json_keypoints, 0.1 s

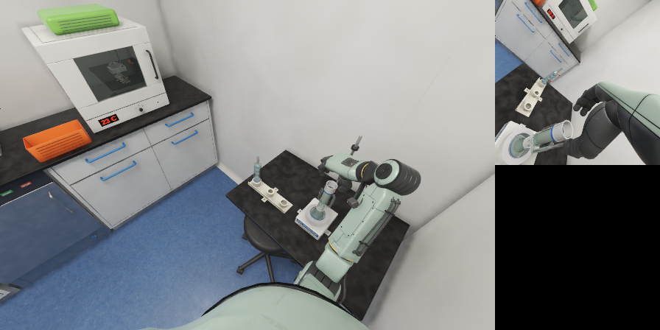R 651 -75 322, 33 -6 -94, 58 80 15, 64, tips 19 14 149, 31 97 150, 8 97 150, -13 49 79. Base. Camera 104 31 883, 64 27 -72, 39 -92 0
{"arm": {"points": [610.9, -67.7, 435.2, 626.9, -108.5, 315.9, 675.1, -41.2, 328.8], "thumb": [19.1, 14.4, 148.6], "index": [30.7, 97.1, 150.1], "middle": [7.9, 97.3, 149.9], "ring": [-13.4, 48.6, 78.7]}, "base": [0.0, 0.0, 0.000]}

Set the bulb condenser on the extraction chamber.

{"arm": {"points": [610.1, -40.0, 449.7, 629.3, -81.2, 330.6, 674.4, -8.9, 344.0], "thumb": [19.2, 12.7, 148.5], "index": [30.7, 98.2, 150.1], "middle": [7.9, 99.1, 149.9], "ring": [-13.4, 48.9, 78.8]}}
